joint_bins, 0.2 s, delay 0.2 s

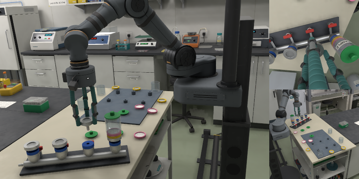R joints -62 19 35 88 -18 66 60, 433 416 167, 0 0 -100, -58 -82 0, 52. Torso joints 770. Base. Camera -37 1193 564, 32 -90 -31, -95 -32 -6

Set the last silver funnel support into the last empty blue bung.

126 128 133 129 130 121 132 88 128 128 128 128
